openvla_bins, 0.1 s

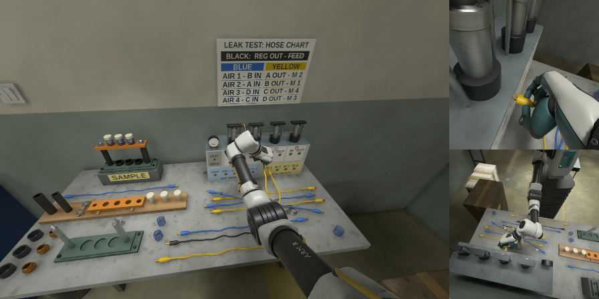R 181 53 836, -5 53 85, 99 -6 10, 1, tips 13 38 104, 18 62 107, 7 45 63, -10 43 56, -22 42 51. Base. Head -22 33. Camera 1499, 0 -83 -56

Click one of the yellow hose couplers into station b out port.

128 128 129 128 128 128 0 128 128 128 128 128 128 128 128 128 128 128 128 128 128 128 128 128 128 128 128
